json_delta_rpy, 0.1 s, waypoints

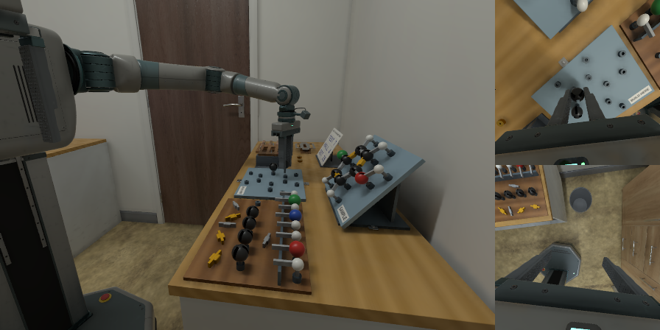R 453 -171 288, 0 0 -100, 0 -100 0, 128. L 592 587 65, 0 -1 -100, -29 -96 1, 31. Base. Camera 834 -285 337, -40 87 -29, 91 42 -2

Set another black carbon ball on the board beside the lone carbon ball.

{"right": {"position": {"x": 0.3, "y": -0.7, "z": -0.4}, "rotation": {"roll": 0.1, "pitch": 0.0, "yaw": 0.0}}, "left": {"position": {"x": -0.3, "y": 13.4, "z": -8.1}, "rotation": {"roll": 0.3, "pitch": -0.3, "yaw": 0.8}, "grip": 0.22}, "base": {"forward": 0.1, "left": 0.0, "turn_left": 0.0}}
